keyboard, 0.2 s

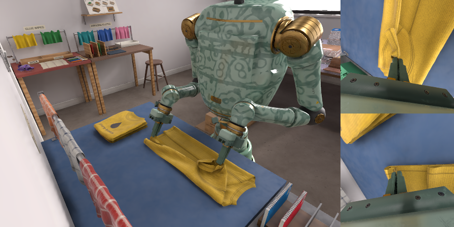R -102 578 808, -41 86 -31, 67 51 54, 3. L 170 551 582, -40 86 -32, 67 51 54, 2. Base. Camera 1376, -2 50 87, 100 4 0

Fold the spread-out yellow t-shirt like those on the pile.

R> d2 f5 w1 k1 j1 z3 L> d5 f15 w4 k1 j1 x2
